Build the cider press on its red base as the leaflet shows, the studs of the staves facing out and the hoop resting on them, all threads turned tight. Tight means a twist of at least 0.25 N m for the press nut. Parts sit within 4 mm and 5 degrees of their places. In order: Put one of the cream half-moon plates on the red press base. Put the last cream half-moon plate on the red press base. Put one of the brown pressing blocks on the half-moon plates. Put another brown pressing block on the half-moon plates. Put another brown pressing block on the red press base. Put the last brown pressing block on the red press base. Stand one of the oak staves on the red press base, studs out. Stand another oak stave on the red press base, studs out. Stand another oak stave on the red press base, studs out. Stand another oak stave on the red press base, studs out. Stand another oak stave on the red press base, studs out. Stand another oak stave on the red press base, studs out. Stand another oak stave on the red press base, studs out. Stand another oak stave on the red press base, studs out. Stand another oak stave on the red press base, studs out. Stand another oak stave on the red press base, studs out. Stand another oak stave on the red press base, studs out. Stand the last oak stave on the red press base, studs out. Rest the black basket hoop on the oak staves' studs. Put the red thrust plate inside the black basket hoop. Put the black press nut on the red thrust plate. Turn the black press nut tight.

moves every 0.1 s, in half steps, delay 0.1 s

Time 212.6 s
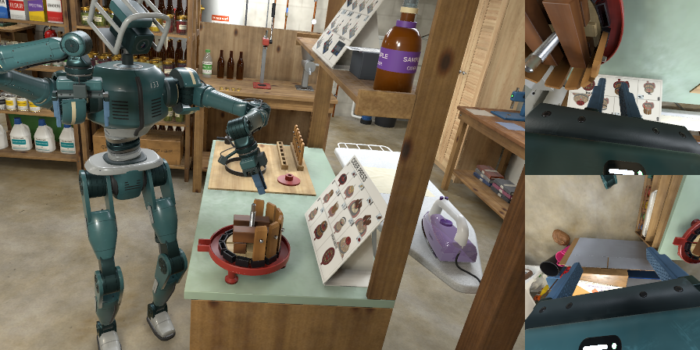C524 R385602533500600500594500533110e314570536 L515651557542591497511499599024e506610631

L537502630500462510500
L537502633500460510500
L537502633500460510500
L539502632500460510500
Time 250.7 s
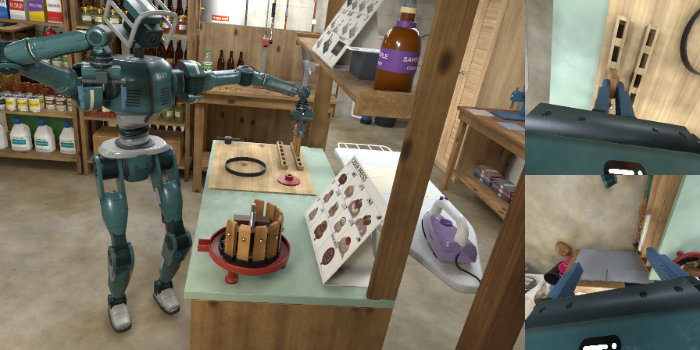C524 R383602578500600500594500534110e312570581 L562668748501597476400500496011e486604768

L478408453499498502500
L465434426499496502500
L452466404499496502500
L446488389499496502500
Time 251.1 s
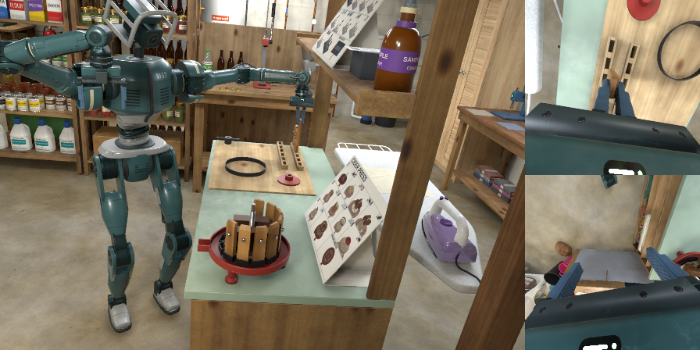C524 R383602578500600500594500534110e312570581 L557650739501597476400500495011e483602770

L443498382499494502500e499502502
L443500382499494502500e506506495
L443500382497496500500
L443500382499496502500
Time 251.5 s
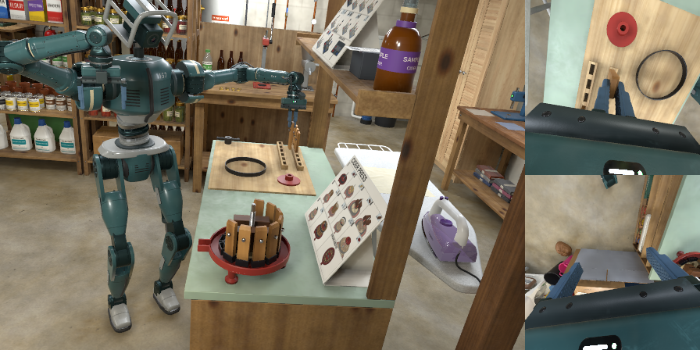C524 R383602578500600500594500534110e312570581 L546648715502597477400500491011e482602771

L442502381499494502500
L443502382499494502500
L444500385499496502500
L444500385499496502500
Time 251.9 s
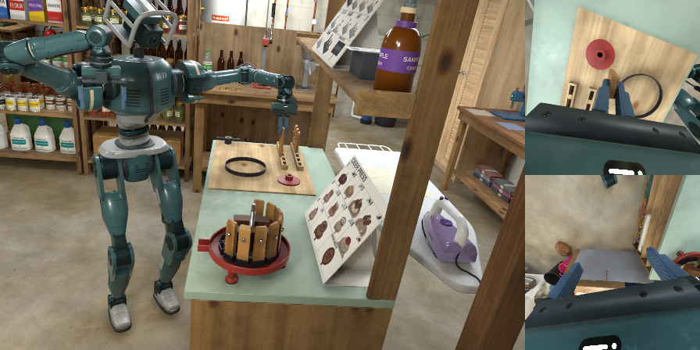C524 R383602578500600500594500534110e313570581 L534648690503597476401500487011e489602765

L444500385500494500500
L444500385500494500500
L444500385499494502500
Re500500500 L444500385499494502500e548504403
